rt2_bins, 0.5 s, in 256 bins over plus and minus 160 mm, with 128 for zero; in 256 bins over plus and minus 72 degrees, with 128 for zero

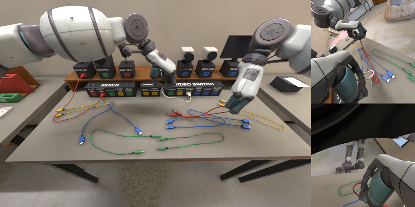R 527 -302 168, 0 0 -100, -78 63 0, 0, tips 25 49 133, 28 66 135, 9 56 78. L 652 -37 180, 1 0 -100, 19 98 0, 0, tips 26 -49 132, 28 -64 134, 9 -56 78. Base. Head 0 45. Camera 247 0 479, 71 0 -71, 0 -100 0

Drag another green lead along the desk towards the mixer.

0 133 136 203 128 128 102 254 128 128 128 128 128 128 128 128 128 128 128 128 128 128 128 255 128 128 128 128 128 128 128 128 128 128 128 128 128 128
